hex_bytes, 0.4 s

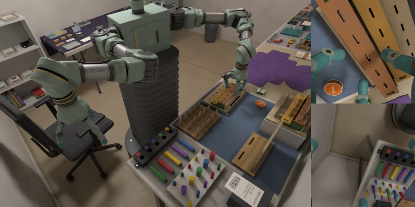R -281 473 380, 0 100 0, 85 0 53, 142, tips 0 -82 147, 71 41 147, -71 41 147. L 394 690 812, -3 100 2, -71 -4 71, 63, tips 0 39 147, 34 -20 147, -34 -20 147. Base. Camera 781, -6 68 73, 100 9 0

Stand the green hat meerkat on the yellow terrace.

800800800800800800000800800800800800800800800800B3182D56782F7FE7FD8F2800800800800800800800800800800800800
